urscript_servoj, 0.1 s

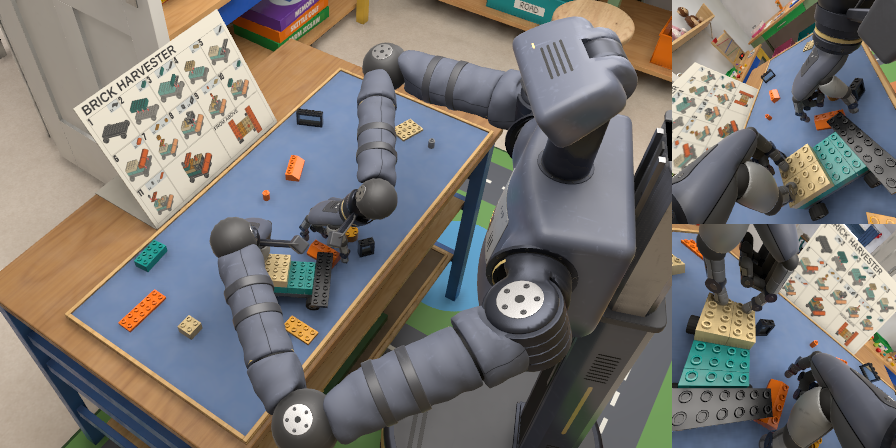R joints 84 22 -103 124 46 -102 123, 433 -55 782, 0 0 -100, 94 -35 0, 56, tips 15 -2 124, 16 95 125, 6 44 75, -10 40 66, -21 39 60. L joints 69 35 -68 96 89 -67 -26, 525 51 834, 0 -1 -100, -18 98 -1, 7, tips 15 -31 124, 15 -63 125, 7 -44 74, -10 -41 66, -21 -39 59. Torso joints 566. Base. Camera 191 772 1859, 17 -63 -76, -97 -25 0
servoj([1.4621, 0.3898, -1.7982, 2.1572, 0.7978, -1.7737, 2.1498]) # right
rq_move(106) # right
set_thumb([0.015, -0.002, 0.124]) # right
set_index([0.016, 0.095, 0.125]) # right
set_middle([0.006, 0.044, 0.075]) # right
set_ring([-0.010, 0.040, 0.066]) # right
set_little([-0.021, 0.039, 0.060]) # right
servoj([1.1958, 0.6136, -1.1797, 1.6746, 1.5528, -1.1669, -0.4495]) # left
rq_move(236) # left
set_thumb([0.015, -0.031, 0.124]) # left
set_index([0.015, -0.063, 0.125]) # left
set_middle([0.007, -0.044, 0.074]) # left
set_ring([-0.010, -0.041, 0.066]) # left
set_little([-0.021, -0.039, 0.059]) # left
set_torso([0.566])
set_base([0.000, 0.000, 0.0000])

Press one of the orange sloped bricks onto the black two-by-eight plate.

servoj([1.4400, 0.3896, -1.8185, 2.1413, 0.7661, -1.7563, 2.1515]) # right
set_thumb([0.015, -0.003, 0.124]) # right
set_middle([0.006, 0.044, 0.074]) # right
set_ring([-0.009, 0.040, 0.066]) # right
servoj([1.1886, 0.6147, -1.1844, 1.6698, 1.5505, -1.1650, -0.4549]) # left
rq_move(218) # left
set_thumb([0.015, -0.025, 0.125]) # left
set_index([0.014, -0.065, 0.125]) # left
set_base([0.000, 0.000, -0.0001])
